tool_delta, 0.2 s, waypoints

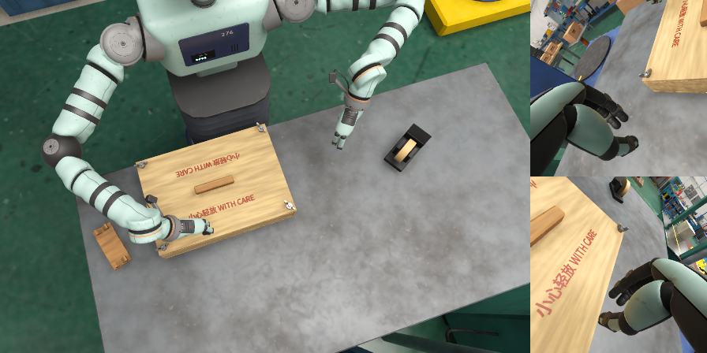R -174 1096 201, 0 100 0, 100 0 9, 21, tips 13 23 105, 18 56 106, 3 56 105. L 211 1009 444, 0 100 0, 30 0 95, 21, tips 13 -23 104, 18 -56 105, 3 -56 105. Base. Camera 2091, 1 95 31, 100 -1 0

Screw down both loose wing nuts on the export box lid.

R500500500500500500499t501500500i500500499m500499500 L500500500500500500501t500500500i500500500m500500500 B500557499
